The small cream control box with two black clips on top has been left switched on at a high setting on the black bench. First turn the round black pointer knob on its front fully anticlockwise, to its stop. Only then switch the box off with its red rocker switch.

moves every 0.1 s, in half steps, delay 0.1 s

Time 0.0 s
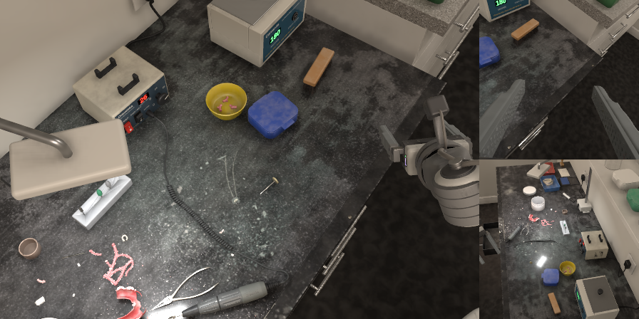C559 R567673368504562578599487504080e619580280

hold
R493500502499498502500
R483502508498494506500
R463506518495488511500
R439510530491482518494
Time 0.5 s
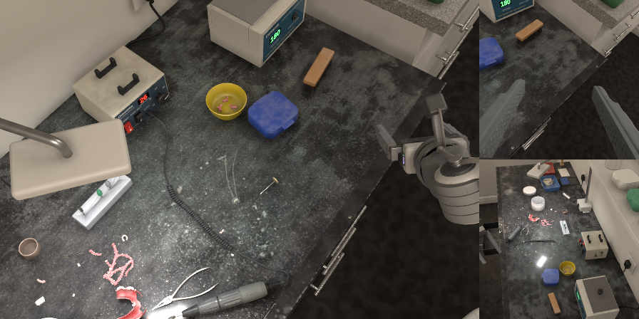C559 R564673370499563577599491509080e619580280

R414516543486476525500
R395520552485472531494
R385524558485470531500
R383526557487470530493
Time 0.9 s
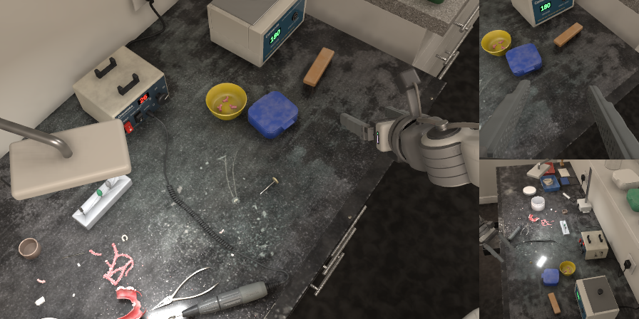C559 R544677379474568569596511526068e610582289

R392526554488474526500
R410524544489480522500e460524572
R419520541492482519493
R414522543492482519500e504536607
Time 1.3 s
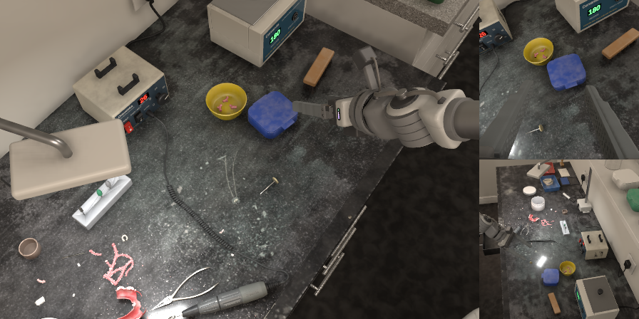C559 R524683390453567557587528539054e602587304

R400526550491480522494e512554631
R390530555489478524500e513572641
R389532557489478524495e507586638
R389536557491480524500e496598626
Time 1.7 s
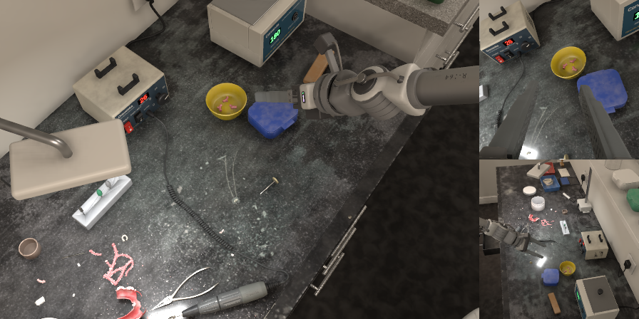C559 R505689399438563546577542547043e602599329

R392540556491480522497
R392544554491480522500
R393548552492480521500e457622581
R396556549492482521500e444628563
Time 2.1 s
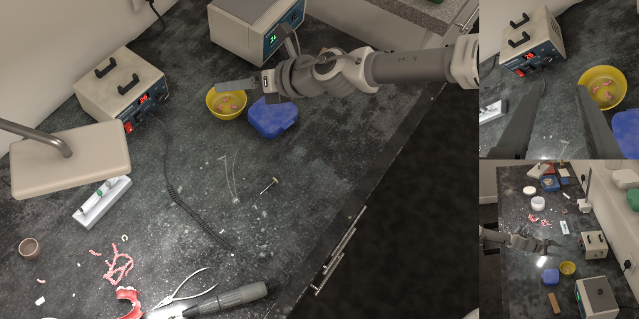C559 R484697410424556532564555553040e596621348

R400558543492484519500e433630545
R412560537493486517500
R428554525495488515500
R449544516497490512500
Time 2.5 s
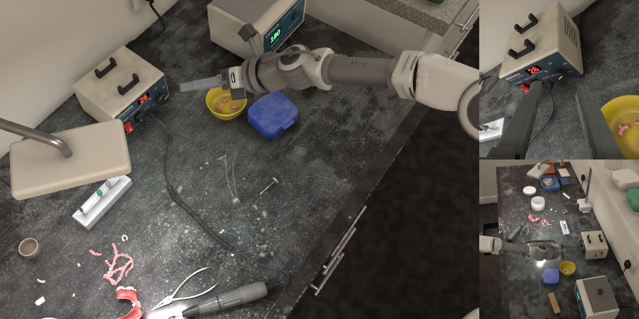C559 R467709417415549521552564556040e583645355

R468532509498494508500
R483516501
R494508500
hold
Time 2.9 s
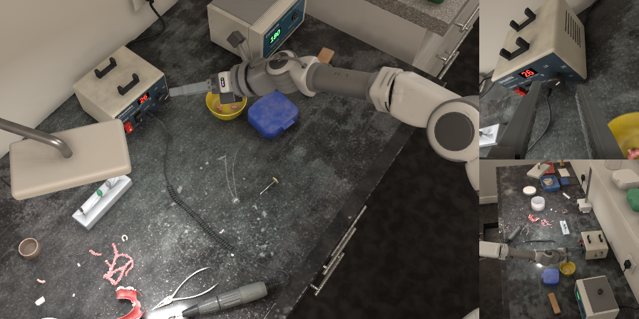C559 R463713418413546519548567557040e579654355

hold
hold
R495504496499500502500
R485510494
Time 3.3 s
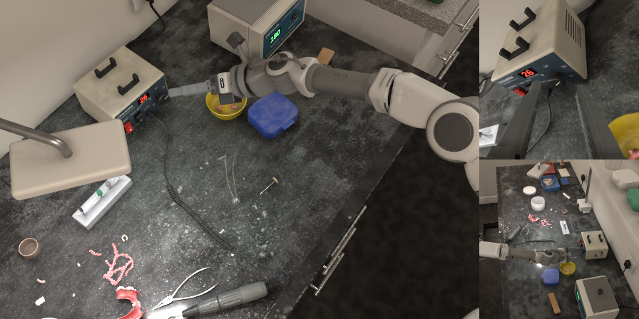C559 R463713418413546519548567557040e579654355

R473520492499502504500
R464522494499502504500
R465524498501504504500
R468518501501504504500
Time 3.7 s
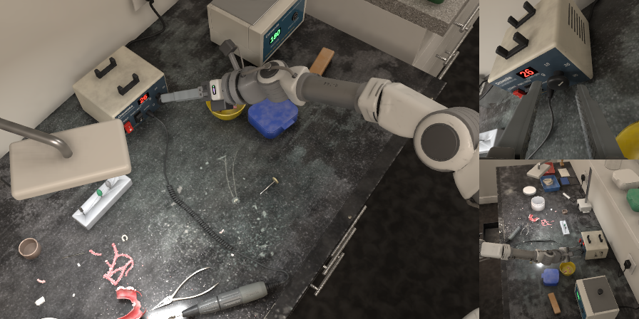C559 R457717417412544519547568556040e574661353

R476512503
R484508504499500504486
R493502502
R498502501
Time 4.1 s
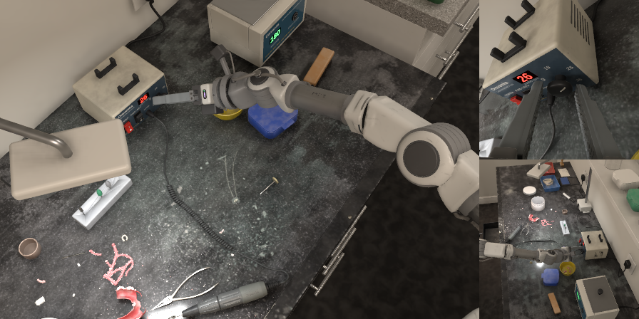C559 R453719418411542520546570555030e571667351

hold
R499500502502502499500
R499500502508502494496
R499500502517504491500
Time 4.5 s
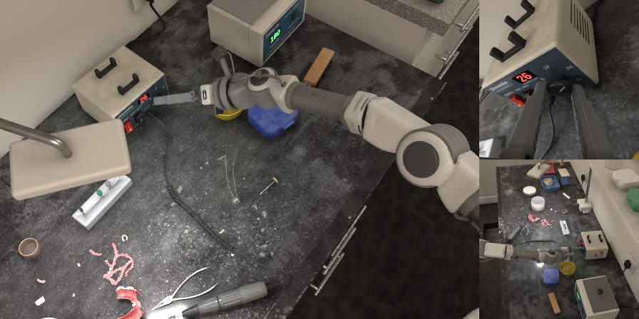C559 R453719418412543521547568557030e571666351

R499500502530504482500
R499500502543506475500
R499500502548506470500
R499500502550504473500
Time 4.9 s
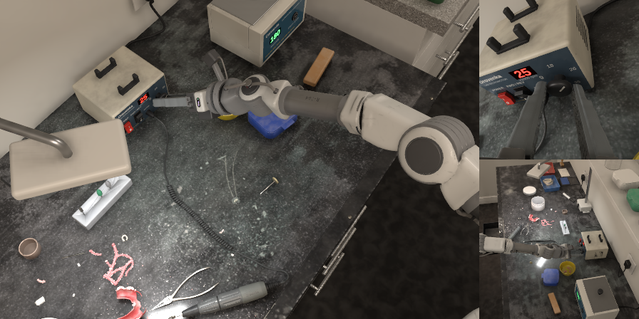C559 R453719418420548536558544569030e568657348

R499500502552502474500
R499500502552502472500
R499500502552500472500
R499498502550500471500
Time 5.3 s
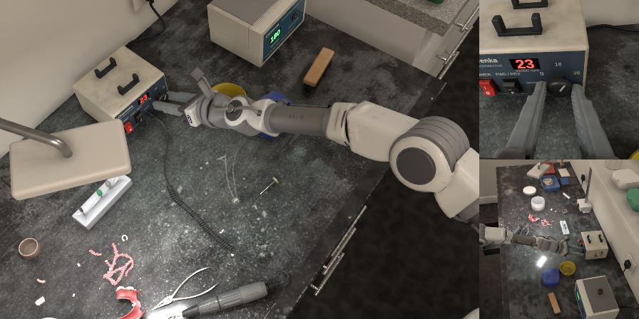C559 R454719419431546557564501577030e562652341

R499498502552498472500
R499498502552496472500
R499498502552496474500
R500498500550494471500
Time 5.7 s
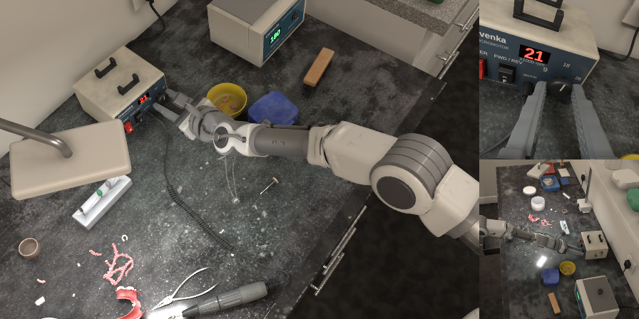C559 R454719419438537569561468572030e554652333

R498498499550494471500
R498498499550494471500
R498498499550492471500
R498498499549492469500
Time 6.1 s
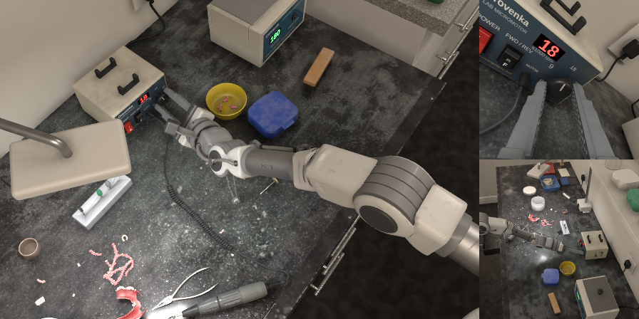C559 R454719419441522578546430555030e549657327

R498498499546492470500
R498498499541492473500
R499498498532492478500
R497498497521494485510
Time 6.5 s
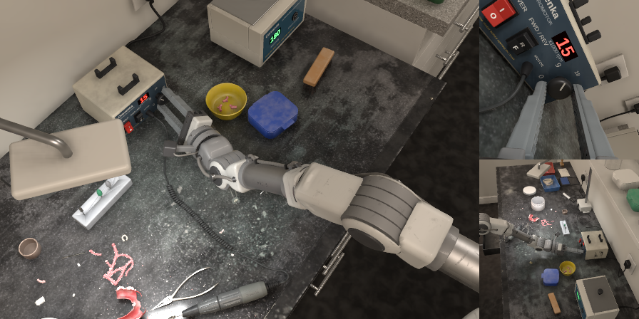C559 R454719419440513579532413538030e546662324

R497500497511496493500
hold
R502502501501500498500
R502500501500500500500
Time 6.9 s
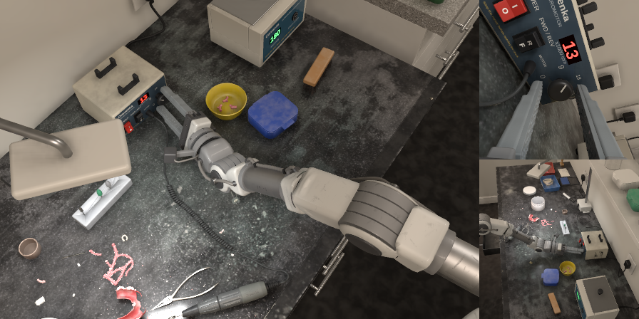C559 R454719419440511579528410534040e546663323

R500500500492502506500
R500500500482506511500
R500500500467508519500
R500502500455510526500
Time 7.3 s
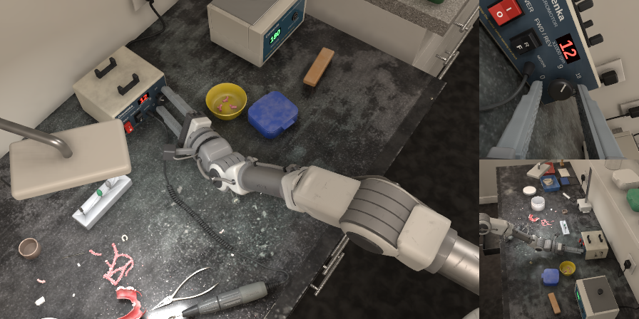C559 R454719419441516579536417543040e546661324

R502502501447510530500
R500502500445510532500
R500502500445508532500
R498502499443506531500
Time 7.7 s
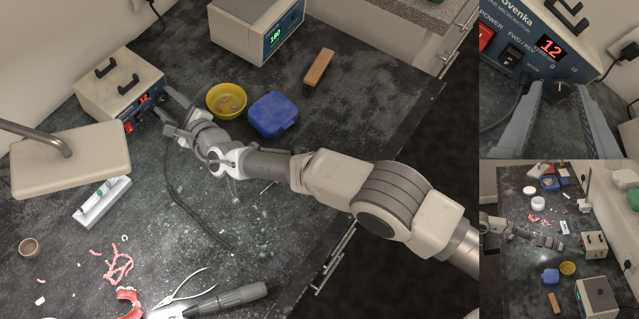C559 R454719419441533573556452567040e550655328

R499502498443506531500
R499500498443504531500
R499502498443502529500
R500500500445500530500
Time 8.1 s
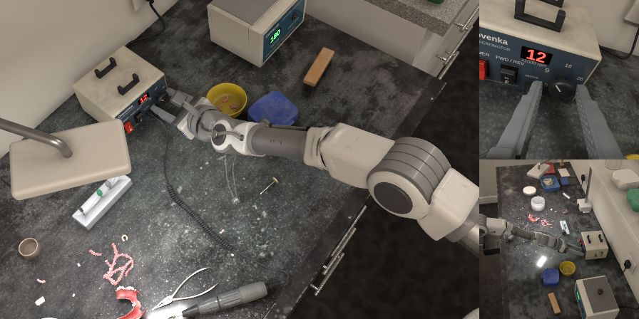C559 R454720419435545561564488576040e557651336

R499498498445500532500
R500500500445498532500
R499500498445496532500
R499502498445496532500
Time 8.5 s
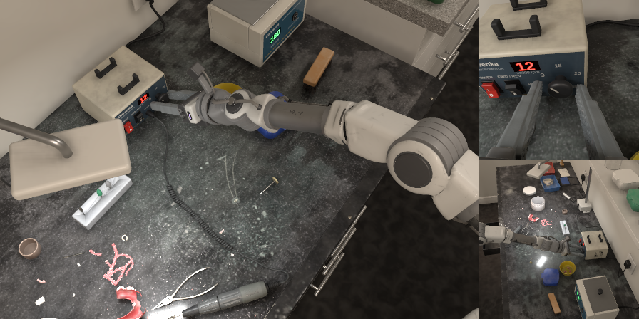C559 R453719418423550539560536571040e565654345

R499500498449496533500
R498500499454494530500
R500500500464496523500
R499500498477496516500
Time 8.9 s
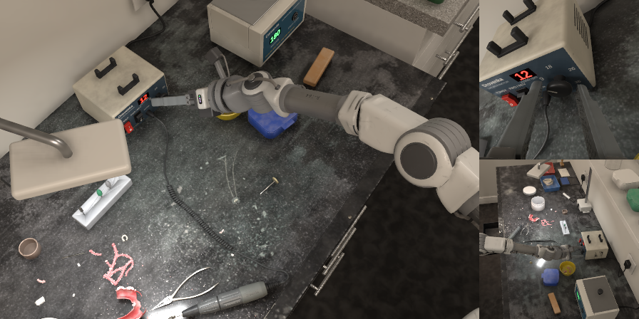C559 R453719418414545524550564559040e569663349

hold
R501500502497500503500
hold
R500500500
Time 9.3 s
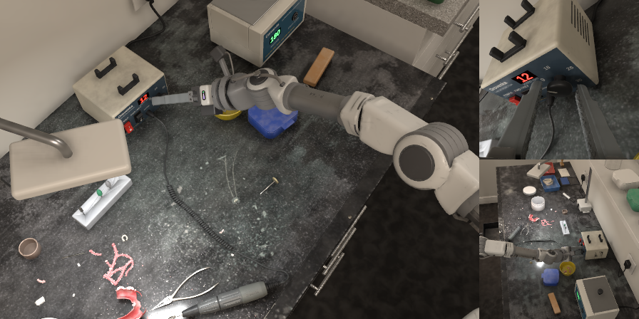C559 R453719418412542522547568556040e569665350

hold
R500500500500500500487
R500500500
hold
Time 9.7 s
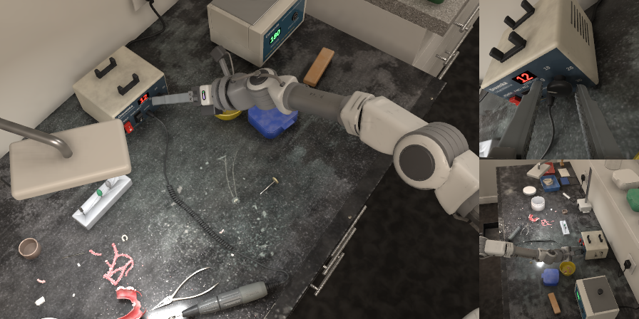C559 R453719418412542522547568556029e569665350

hold
R500500500503500497500
R500500500511500493496
R499502502523502486500
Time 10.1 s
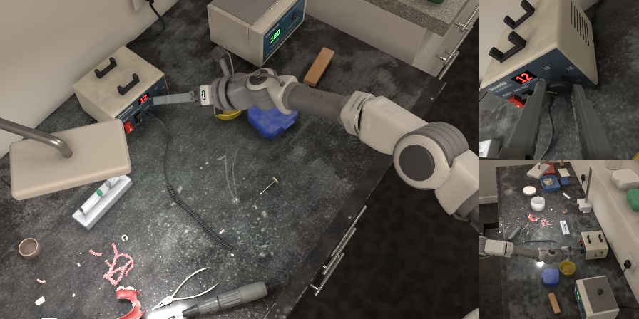C559 R453719418413544523548566558029e569663349

R499502502538504478500
R499502502547506474500
R499500502550504473500
R499500502550502473500
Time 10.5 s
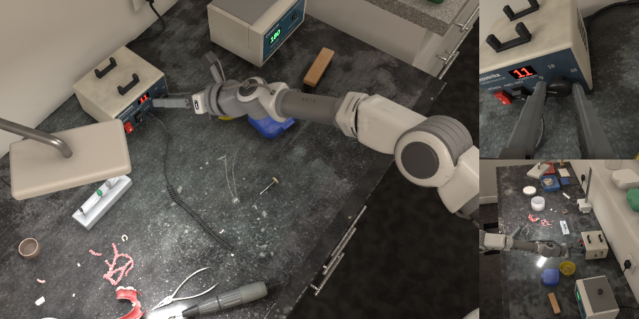C559 R453719418422548539559538571029e567656347

R499500502552502472500
R499500502552500474500
R499500502550500473500
R499498502550498473500
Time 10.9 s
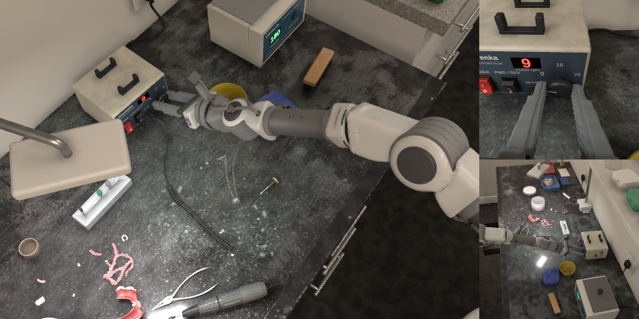C559 R453719419432545557564500577029e563653342

R499498502550498473500
R499498502550496473500
R500498500550496471500
R500498500550494471500
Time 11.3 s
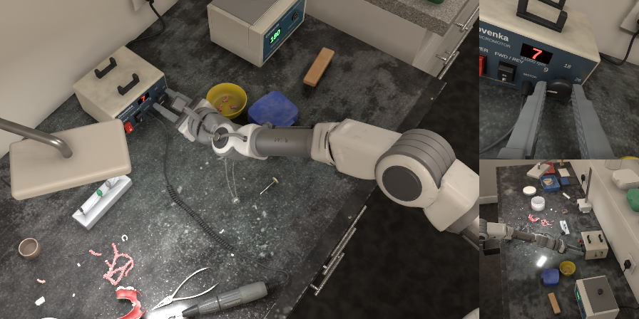C559 R454719419438535570559462571029e557654337

R500498500550494471500
R500498500548492472500
R500498500546492472500
R498498499543492473500
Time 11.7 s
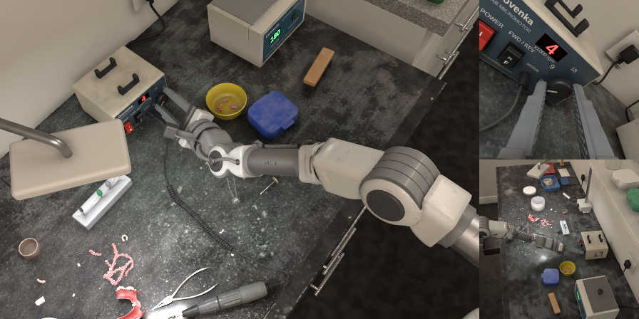C559 R454719419441522577546430555029e552658332

R498498499538494476500
R498500499528494481500
R498500499519496487500
R500500500511498493500
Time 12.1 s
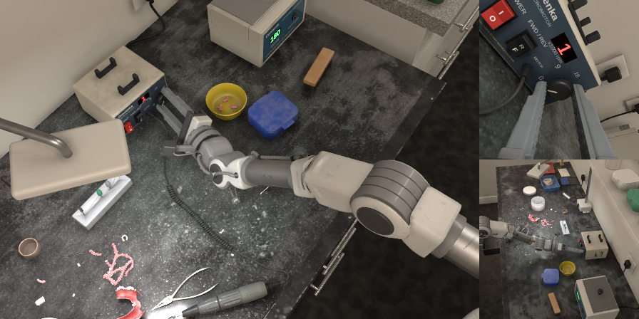C559 R454718419440514579534415540030e550661330

R500502500503500497505
R500502500501500498500
hold
hold
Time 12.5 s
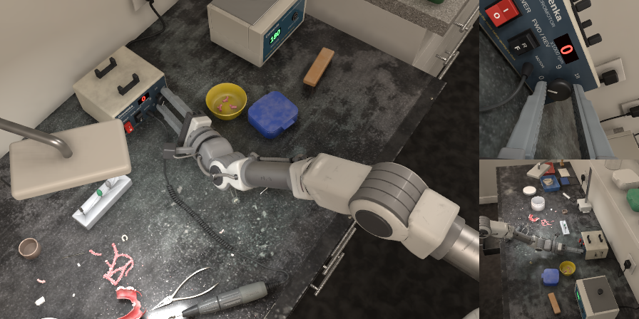C559 R454718419440513579533414539029e550661329

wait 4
R500504500
hold
hold
R500504500501500498511
hold
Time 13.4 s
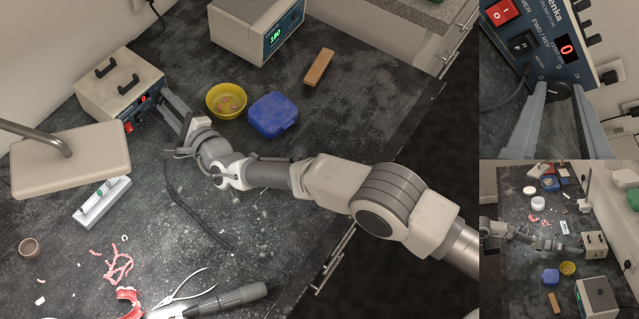C559 R454719419440514579532414539039e549661329

hold
hold
R503498497497500503500
R507496492489500507500
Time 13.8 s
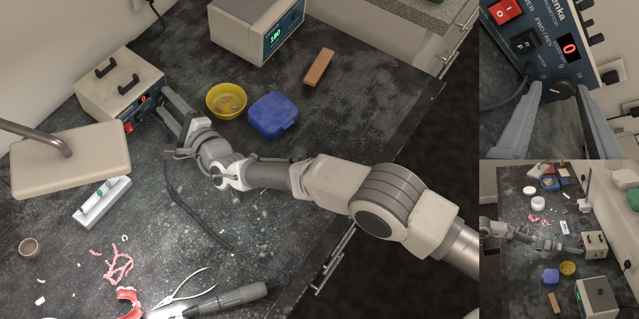C559 R454719419440514579533414539040e550661329

R511494483478502517500
R512488472466504523500
R507486461459506527494
R499484454454506530500
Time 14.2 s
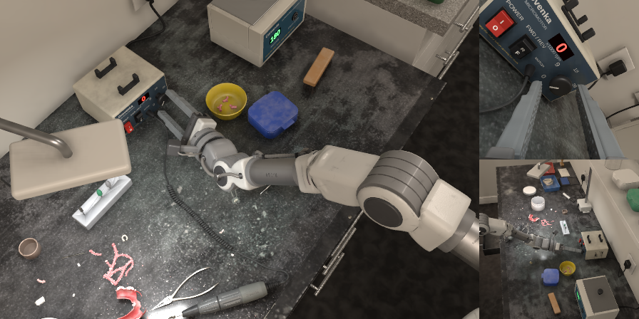C559 R456717413440522576547433557034e552651330

R488492449454504530484
R478498448454504530500
R466510446452504528486
R456520450452502528500
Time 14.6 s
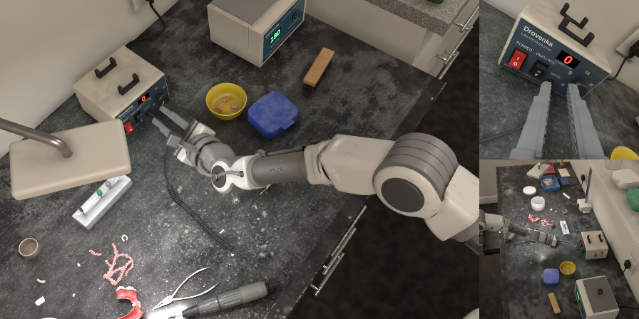C559 R452717403437532570559461571004e555645331

R454528459455502526495
R456534472459502525500
R464532487465500521500
R475524499477500516500
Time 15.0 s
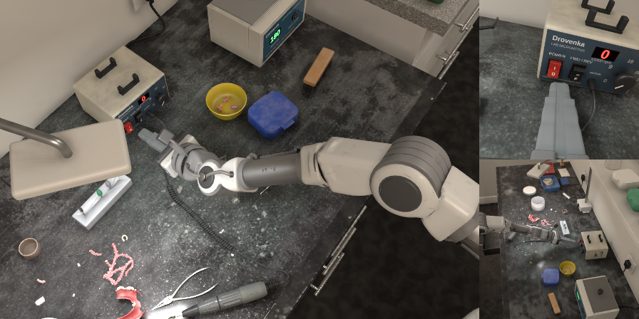C559 R443723397431540561564493577000e555651333

R487514502487500509500
hold
hold
hold
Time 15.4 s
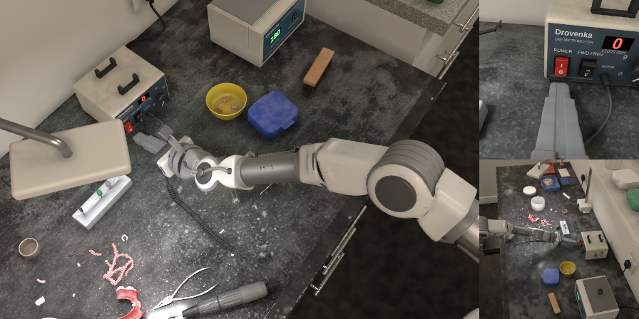C559 R442724397430541558564500577000e555654334

hold
hold
hold
R500498500
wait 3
R497500503
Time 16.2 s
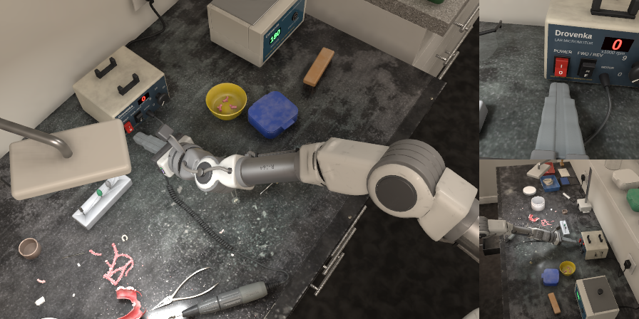C559 R442724397430541558564500577000e555654335

R494500507
R489502507
R489504509
R488504511
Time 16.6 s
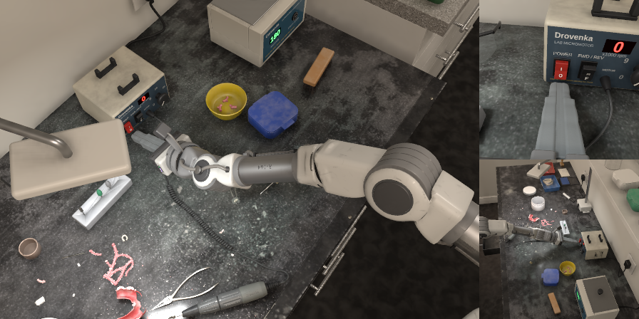C559 R440725399430541558564500577000e553656333

R488502511
R489502507
R492500506
hold
